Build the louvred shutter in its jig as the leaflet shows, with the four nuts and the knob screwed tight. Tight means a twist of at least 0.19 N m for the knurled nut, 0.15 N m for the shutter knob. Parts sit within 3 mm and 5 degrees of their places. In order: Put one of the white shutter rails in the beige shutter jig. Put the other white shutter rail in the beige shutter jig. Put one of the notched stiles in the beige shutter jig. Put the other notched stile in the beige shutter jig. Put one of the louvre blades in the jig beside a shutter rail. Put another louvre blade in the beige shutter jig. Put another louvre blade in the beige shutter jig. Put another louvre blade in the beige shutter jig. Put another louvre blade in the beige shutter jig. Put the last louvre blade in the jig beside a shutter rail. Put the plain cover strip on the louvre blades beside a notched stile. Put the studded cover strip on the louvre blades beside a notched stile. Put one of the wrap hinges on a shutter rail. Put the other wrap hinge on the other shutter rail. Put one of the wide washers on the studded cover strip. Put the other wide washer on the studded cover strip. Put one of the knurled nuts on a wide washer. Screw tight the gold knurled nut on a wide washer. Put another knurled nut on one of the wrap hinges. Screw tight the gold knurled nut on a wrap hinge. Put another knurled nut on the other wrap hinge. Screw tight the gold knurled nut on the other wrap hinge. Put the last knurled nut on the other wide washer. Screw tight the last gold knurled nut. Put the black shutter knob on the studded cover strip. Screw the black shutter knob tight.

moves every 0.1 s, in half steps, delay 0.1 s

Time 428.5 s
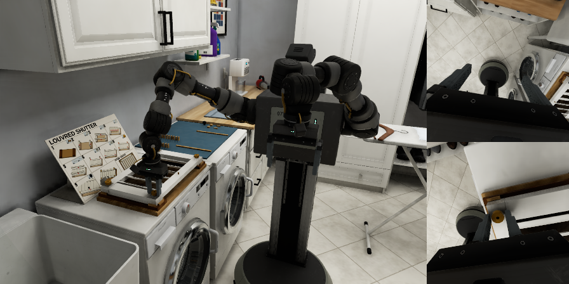C521 R442653501500600500403500526031e455547552 L555591430500600500408500539110e598534480

R500500500500374500500e495506506
R500498500500374500500
R500500500500372500500e500500502
R502498500500372500500e496504504
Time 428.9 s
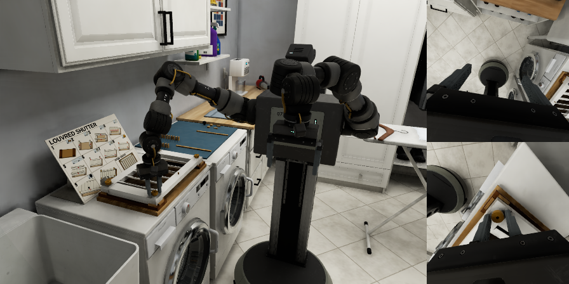C521 R442653501500600500419500441031e455547552 L555591430500600500408500539110e598534481

R500500500500390500486e493508505
R500500500500472500500
R500502500500564500500
R500500500500616500500
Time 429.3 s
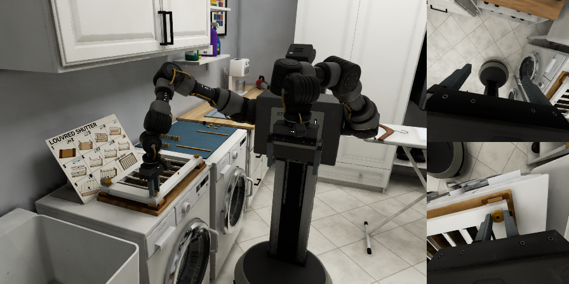C521 R443653501500600500454500411025e454548553 L555591430500600500408500539110e598534481

R500500500500628500500
R500500500500628500500e482526514
R500500500500628500490
R500500500500626500500
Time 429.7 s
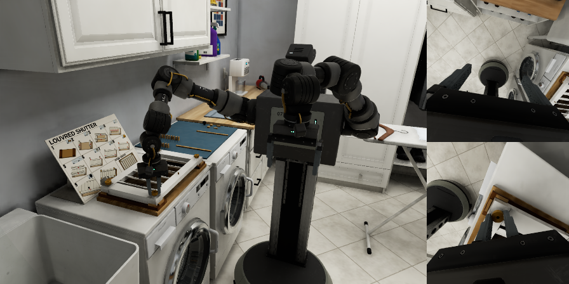C521 R443653501500600501402500479025e452552555 L555591430500600500408500539110e598534481

R500500500500628500500
R500500500500626500500
R500500500500628500500
R500500500500626500500e487524509
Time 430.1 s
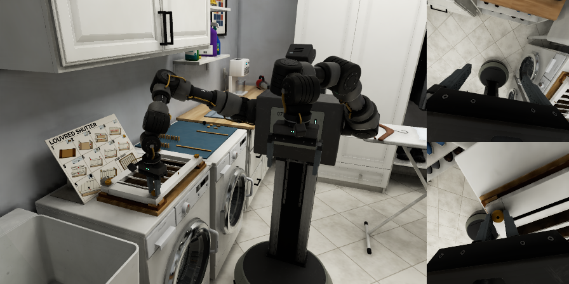C521 R443653501500600500423500563025e449556557 L555591430500600500408500539110e598534481

R500500500500628500500
R500500500500626500500e498504502
R500500500500626500500
R500500500500628500500
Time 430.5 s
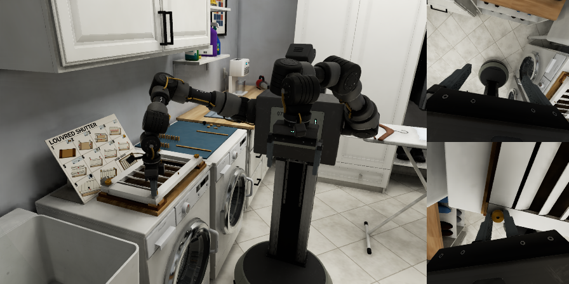C521 R443653501500600500501500600025e448559558 L555591430500600500408500539110e598534480

R500500500500628500500e500502500
R500500500500626500500
R500500500500626500500e502496496
R500500500500626500500
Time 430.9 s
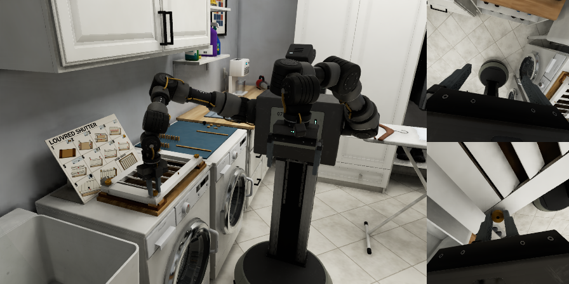C521 R443653501500600500579500561025e447560558 L555591430500600500408500539110e598534481

R500500500500626500500e500500498
R500500500500626500500
R500500500500626500500
R500500500500626500500e500502498
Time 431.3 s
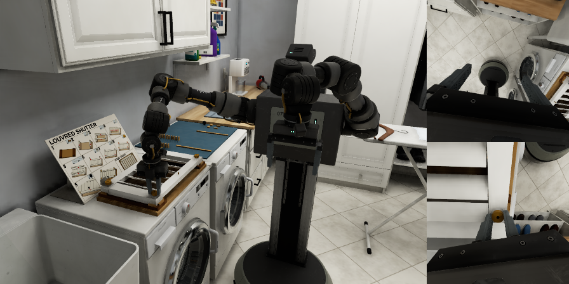C521 R443653501500600500597500477025e447560558 L555591430500600500408500539110e598534481

R500500500500620498500e502496496
R500500500500578498500
R500500500500532500500
hold
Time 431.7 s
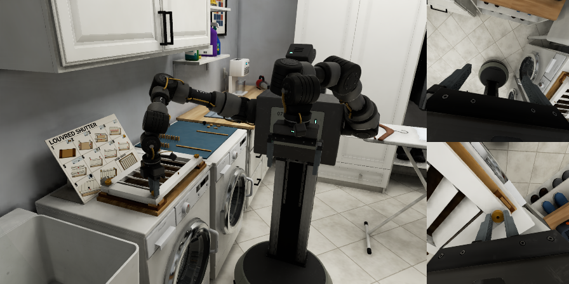C521 R443653501500600500561500421025e447560558 L555591430500600500408500539110e598534481

hold
hold
R500500500500452500514
R500500500500402500506
R500500498500376500500
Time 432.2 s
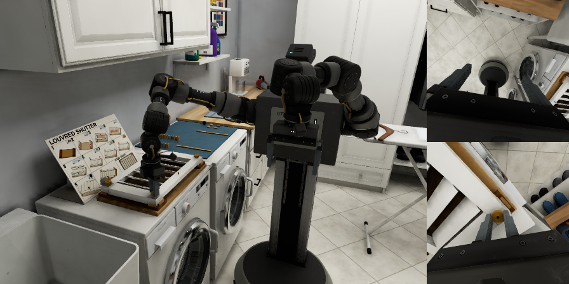C521 R443654501500600500569500427030e447559558 L555591430500600500408500539110e598534481

R500500500500376500500
R502500500500374500500
R502498500500374500500
R502498500500374500500
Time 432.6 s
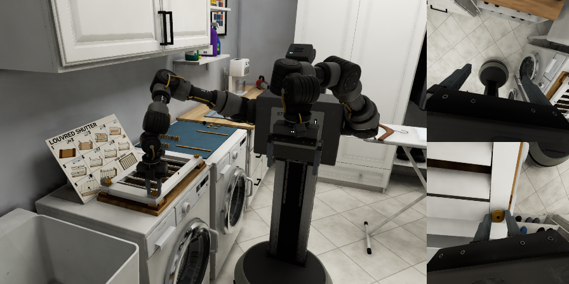C521 R442654501500600500600500506031e450555556 L555591430500600500408500539110e598534481

R500498500498376500500
R500500500498374500500e509486495
R500500500500376500500
R500500500500376500500
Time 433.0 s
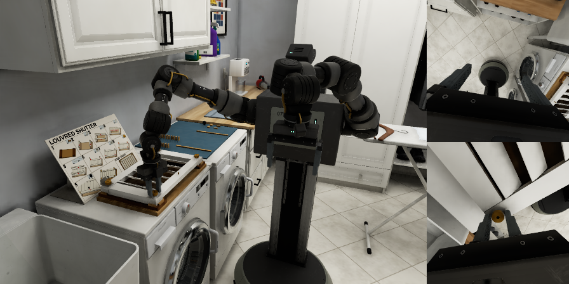C521 R443654501500600500558500581031e452551555 L555591430500600500408500539110e598534481

R500500500500374500500
R502498500500374500500e509488493
R502498500500376502500e504494498
R500500500498376500500e498502504
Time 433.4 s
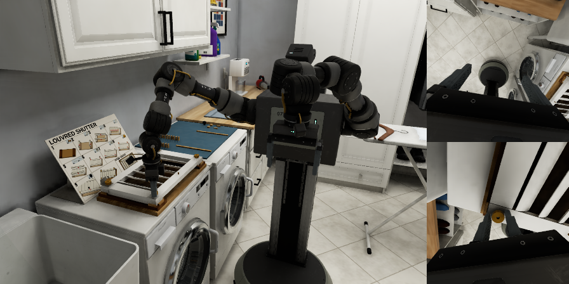C521 R443654501500600501474500597031e455548552 L555591429500600500408500539110e598534481

R500500500500376500500e500500500
R500500500500376500500e498502502
R500500500500374500500
R500500500500376500500e500500500
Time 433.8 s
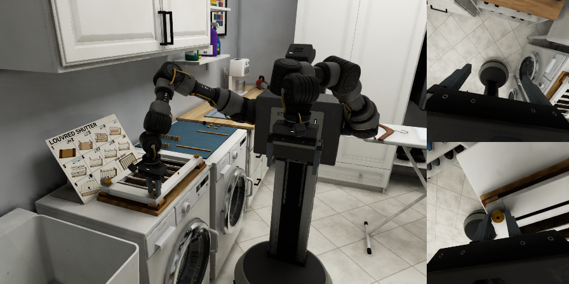C521 R443654501500600500409500541031e455548552 L555591430500600500408500539110e598534481

R500498500500374500500e500500502
R502500500500374500500e495504506
R500500500500374500500
R500500500500374500500e500500502
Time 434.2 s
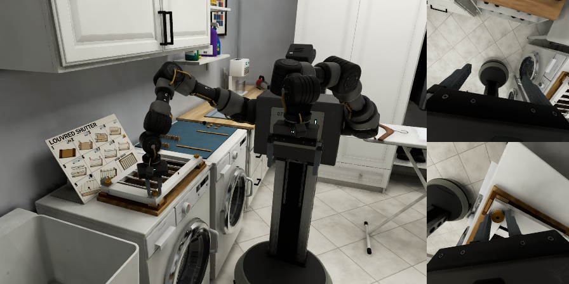C521 R443653501500600500410500456031e455548552 L555591430500600500408500539110e598534481

R500498500500390500482
R502500500500470500500
R500500500500558500500
R500500500498608500500e480524516
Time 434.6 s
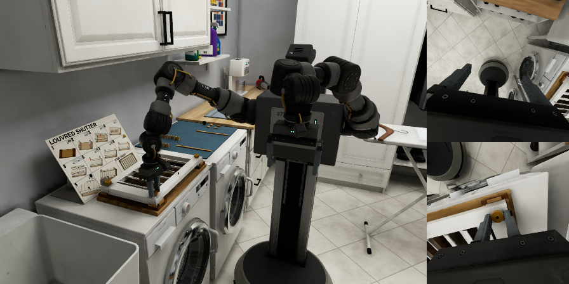C521 R443653501500600501454500411024e455547552 L555591430500600500408500539110e598534481

R500500500500620500500
R500500500500620500500
R500500500500620500500
R500500500500620500500
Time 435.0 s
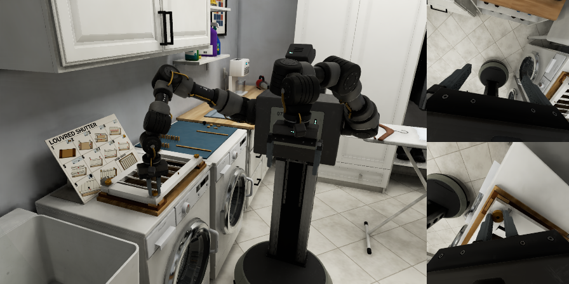C521 R443654501500600501405500470023e452551554 L555591430500600500408500539110e598534481

R500500500500618500500
R500500500500618500500e487524511
R500500500500620500500
R500500500500618500500
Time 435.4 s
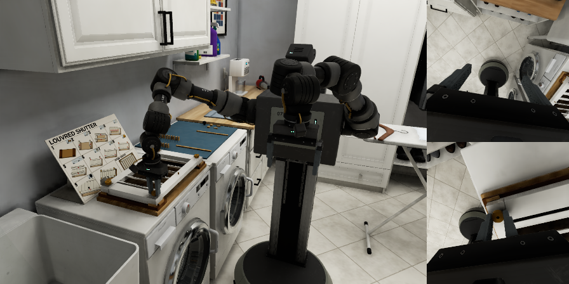C521 R443654501500600500414500551023e450555556 L555591430500600500408500539110e598534481

R500500500500618500500
R500500500500618500500
R500500500500620500500
R500500500500618500500
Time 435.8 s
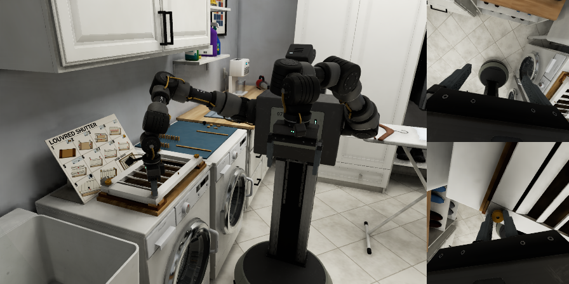C521 R443654501500600500481500598023e448558558 L555591430500600500408500539110e598534481

R500500500500620500500
R500500500500618500500e502494496
R500500500500620500500
R500500500500618500500
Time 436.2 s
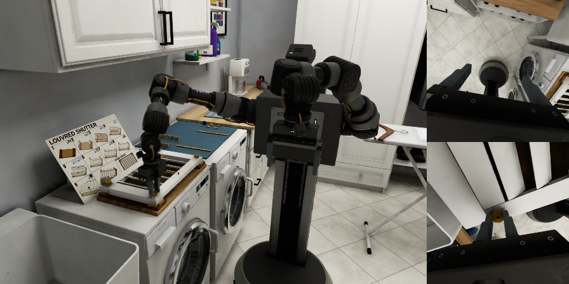C521 R443654501500600500560500580023e447560558 L555591430500600500408500539110e598534481

R500500500500618500500e502498498
R500500500500618500500
R500500500500618500500e502496496
R500500500500618500500
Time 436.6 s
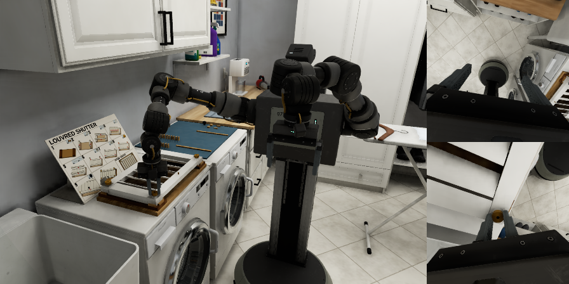C521 R443654501500600500600500509023e447559558 L555591430500600500408500539110e598534481

R500500500500610500500
R500500500500574500500
hold
hold
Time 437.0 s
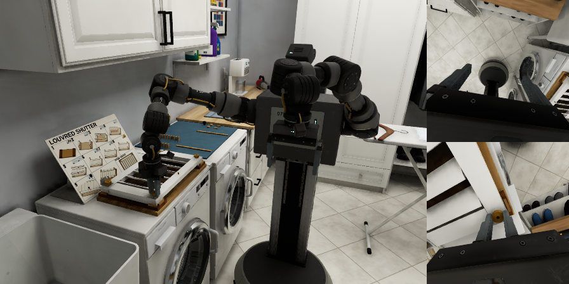C521 R443654501500600500582500442023e447560558 L555591430500600500408500539110e598534481

hold
R500500500500504500515
R500500500500504500508
hold
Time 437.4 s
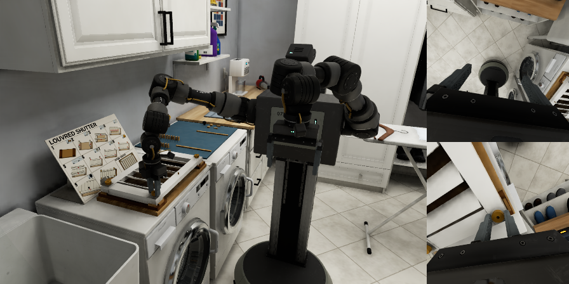C521 R443654501500600500580500440034e447560558 L555591430500600500408500539110e598534481

hold
hold
hold
R500492500
R500478500
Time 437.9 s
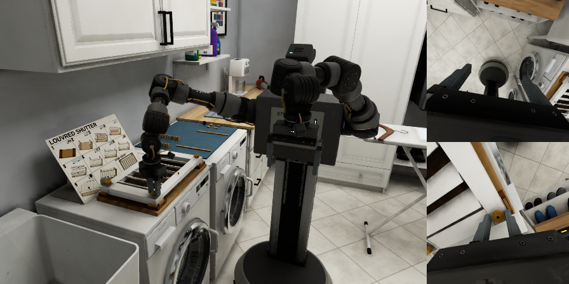C521 R443654501500600500579500439031e447560558 L555591430500600500408500539110e598534481

R500462500
R502454500
R502462500
R500480500
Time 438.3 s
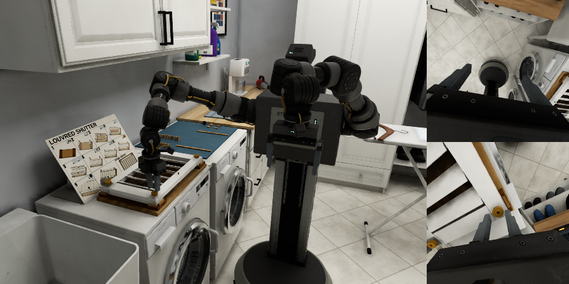C521 R443647501500600500579500439031e448557559 L555591430500600500408500539110e598534481

R500494500
hold
hold
B499500500
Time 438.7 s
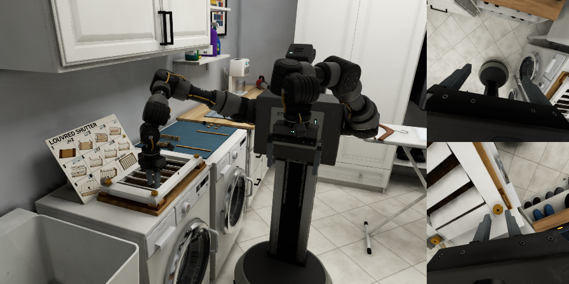C521 R443645501500600500579500439031e448556560 L555591430500600500408500539110e598534481

B491500497
B477500491
B461501485
R503494512498500500500 B451501481
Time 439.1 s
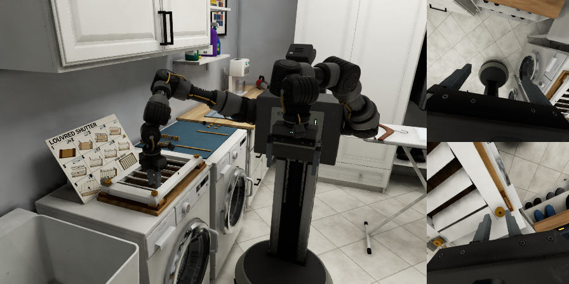C521 R443646505500600501579501438031e450556565 L555592432500600501408500540110e599534484

B444501480
B445501481
B453501483
B465500488
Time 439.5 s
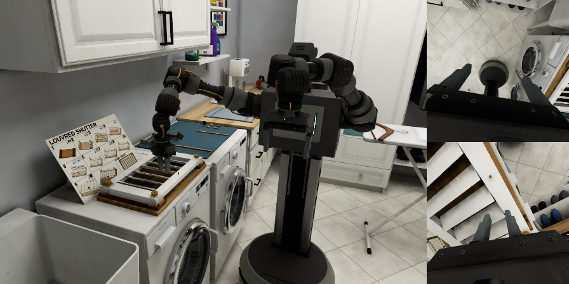C521 R449644536500600500575500434031e458556593 L556590458500600499411500545110e602534504

B482500494
hold
hold
hold
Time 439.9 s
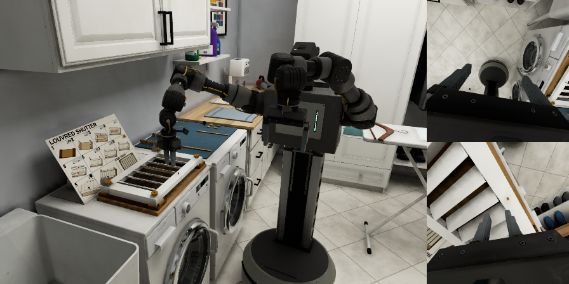C521 R452645548500600500573500432031e463556605 L557590467500600500412500547110e604534513

hold
hold
R501498524500496500510e500492520
R499500546500492500500e499486544
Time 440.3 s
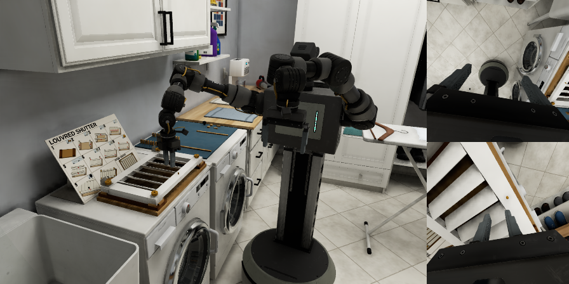C521 R452645547500600500573500432031e463556605 L557590466500600500412500547110e604534513

R498500572500488500500
R498500590500484500500
R497500610500482500500e494506608
R496498622500480500500e505500617
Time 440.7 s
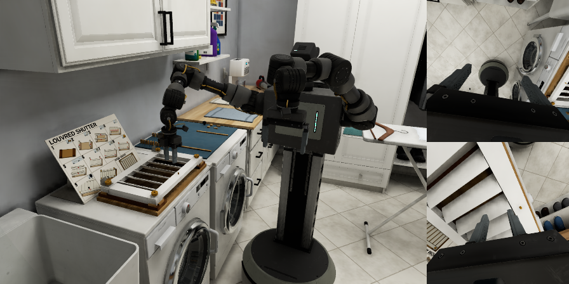C521 R451645561500600500579500438041e462555618 L557591466500600500412500547110e604534513

R497498633500478500500e516494623
R497500633502478500500e518514627
R498500621502480500500e519526615
R498502608502480500500e527516600
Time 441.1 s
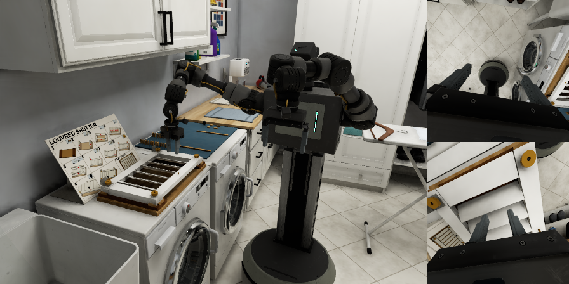C521 R450645586500600499587500450041e464556643 L557591466500600500412500547110e604534513

R496500602502482500500e534500586
R496498602502484500500e541490581
R498496606502484500500e550476576
R497498616502482502500 L502500500
